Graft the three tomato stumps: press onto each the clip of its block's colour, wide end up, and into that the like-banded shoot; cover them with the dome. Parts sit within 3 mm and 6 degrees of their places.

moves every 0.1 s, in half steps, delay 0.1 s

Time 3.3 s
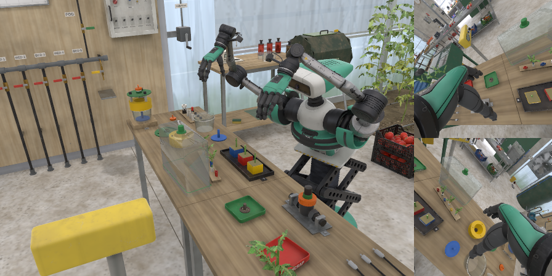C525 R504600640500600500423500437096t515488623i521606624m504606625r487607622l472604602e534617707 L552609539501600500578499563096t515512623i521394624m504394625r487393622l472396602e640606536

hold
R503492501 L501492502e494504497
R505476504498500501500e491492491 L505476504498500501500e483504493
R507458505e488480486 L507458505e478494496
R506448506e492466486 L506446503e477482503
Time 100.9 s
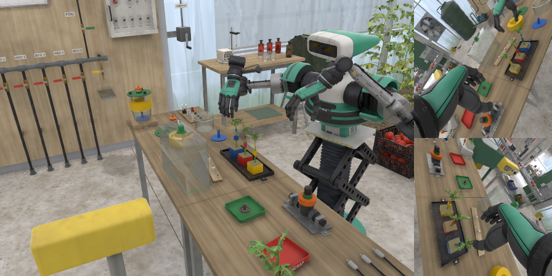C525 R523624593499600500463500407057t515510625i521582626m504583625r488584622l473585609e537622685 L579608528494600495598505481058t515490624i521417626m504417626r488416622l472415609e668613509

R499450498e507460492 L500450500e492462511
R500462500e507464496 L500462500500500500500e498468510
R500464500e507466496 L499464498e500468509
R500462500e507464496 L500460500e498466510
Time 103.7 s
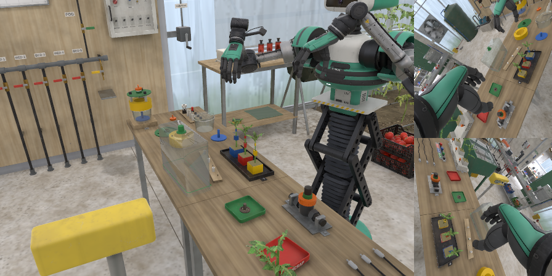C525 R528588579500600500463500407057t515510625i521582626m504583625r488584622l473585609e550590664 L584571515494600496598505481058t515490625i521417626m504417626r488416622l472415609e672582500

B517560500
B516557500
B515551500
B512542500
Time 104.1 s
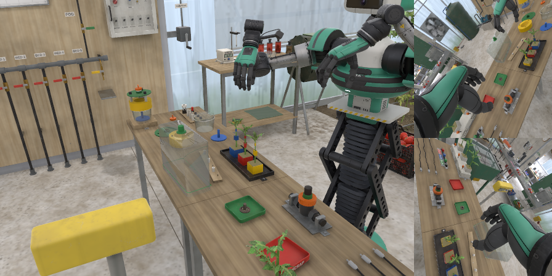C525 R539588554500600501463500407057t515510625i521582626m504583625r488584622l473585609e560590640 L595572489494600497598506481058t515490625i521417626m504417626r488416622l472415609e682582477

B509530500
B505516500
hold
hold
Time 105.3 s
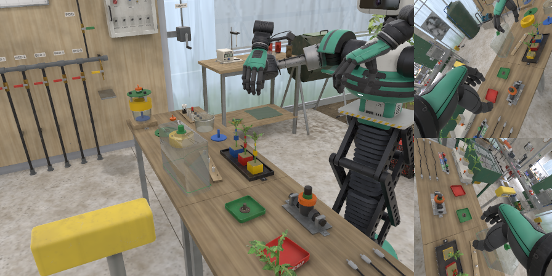C525 R543588544500600500463500407057t515510625i521582626m504583625r488584622l473585609e564590632 L599572479494600496598505481058t515490624i521417626m504417626r488416622l472415609e685582469

R491504500500502500500i500498500m500497500r500497500l500498500
R478508501500504500500t500503500
R455518506500508500500
R434526512498514501500i500498500
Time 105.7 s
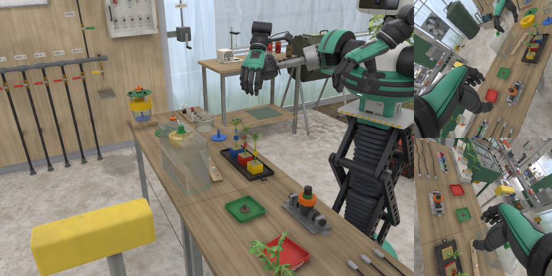C525 R540589544500600500461500408054t515512625i521581626m504581625r488582622l473583609e564590633 L599572479494600496598505481058t515490624i521417626m504417626r488416622l472415609e685582469

R414534516496520502500t501512498i500492499m500496499
R400538517497526504500t500501500i500498500m500499500
R395540515497530504500t500498500i500503500m500501500
R395540515497532504500
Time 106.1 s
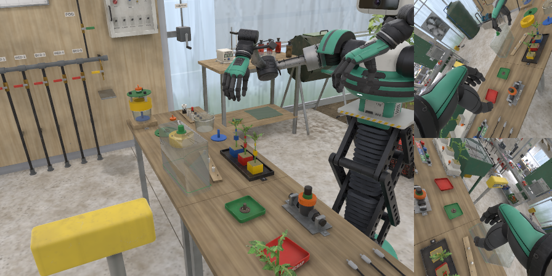C525 R521596547499600499447498415045t515517624i521577625m504579625r488581622l473583609e564592634 L599572480494600496598505481058t515490624i521417626m504417626r488416622l472415609e685582469

R395540515497534504500
R395540515497534504500
R395542515497532504500
R393540516496532505500
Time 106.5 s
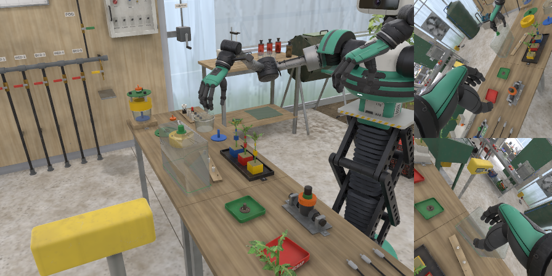C525 R498605550497600497429496430051t515514625i521580625m504580625r488581622l473583609e564592629 L599572479494600496598505481058t515490624i521417626m504417626r488416622l472415609e685582469

R397540514496530505500
R405536512497526504500
R420530511499520503500
R434522508499514503500
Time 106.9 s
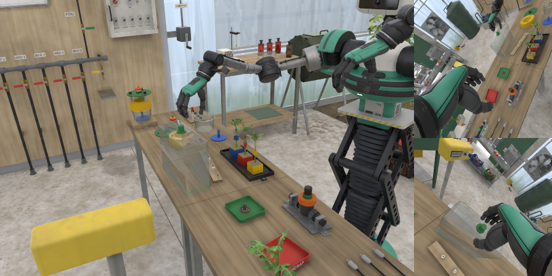C525 R477613554496600496416494446051t515514625i521581625m504580625r488581622l473583609e563588618 L599572479494600496598505481058t515490624i521417626m504417626r488416622l472415609e685582469

R455514506497510504500
R474508502
R488504502
R496498500501500502500
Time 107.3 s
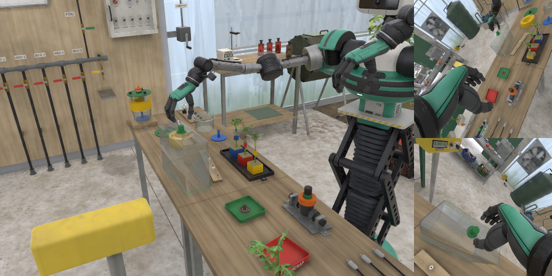C525 R469617555494600495413493451051t515514625i521581625m504580625r488581622l473583609e563584612 L599572479494600496598505481058t515490625i521417626m504417626r488416622l472415609e685582469

hold
hold
R502500499
hold
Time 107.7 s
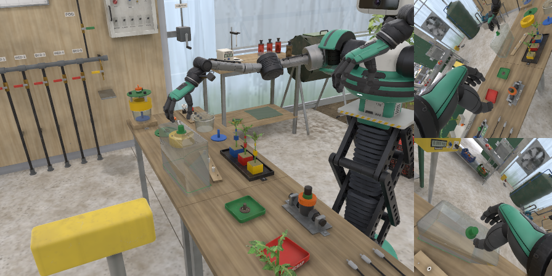C525 R468616555494600496413493451051t515514625i521581625m504580625r488581622l473583609e563584612 L599572479494600496598505481058t515490624i521417626m504417626r488416622l472415609e685582469

hold
hold
R500508500
R501520497
R500536496
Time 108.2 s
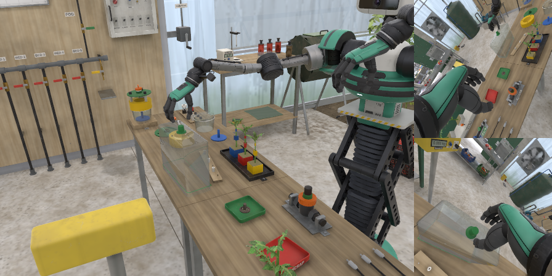C525 R468618555494600496413493451051t515514625i521581625m504580625r488581622l473583609e564585612 L599572479494600496598505481058t515490624i521417626m504417626r488416622l472415609e685582469

R500544496
R499540498
R499526498
hold
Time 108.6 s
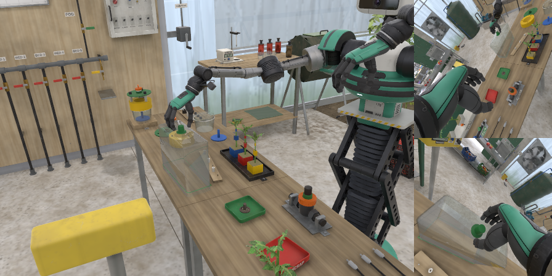C525 R468626554494600496413493451051t515514625i521581625m504580625r488581622l473583609e564588611 L599572479494600496598505481058t515490624i521417626m504417626r488416622l472415609e685582469

R502502499
hold
hold
Rt500508500i500493500m500493500
Rt500520500i501493502m499492503
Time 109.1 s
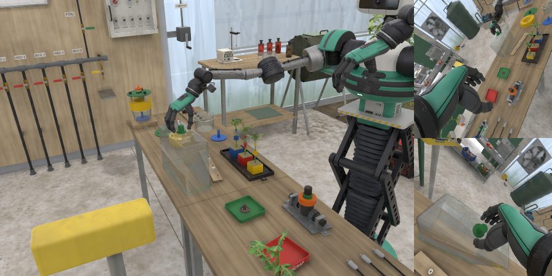C525 R468627554494600496413493451051t515514625i521580625m504580625r488581622l473583609e564588611 L599572479494600496598505481058t515490624i521417626m504417626r488416622l472415609e685582469

Ri502493501m499492502
Ri501493501m499492502
Rt500507499i500493501m500490500
Rt500507498i499493500m500490499
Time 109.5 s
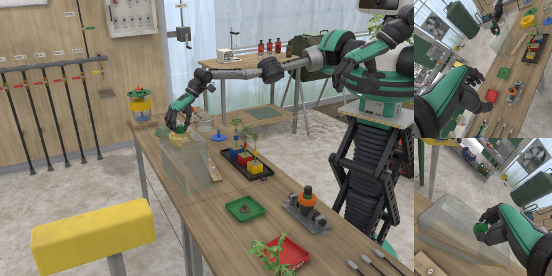C525 R468627554494600496413493451022t515532625i523570627m503569628r488581622l473583609e564588611 L599572479494600496598505481058t515490624i521417626m504417626r488416622l472415609e685582469

Rt500510497i499491499m501489498
Ri499489499m501489498
R500502500500502500500t500510496m501489497
Rt499511496i499489498
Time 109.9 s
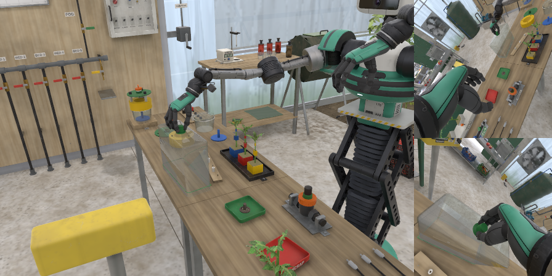C525 R468627554493600496413492451016t515531625i522563628m503563628r488581622l473583609e564589611 L599572479494600496598505481058t515490624i521417626m504417626r488416622l472415609e685582469

Rt499514496i499487497
Rt500518495m501493498
hold
R498498501
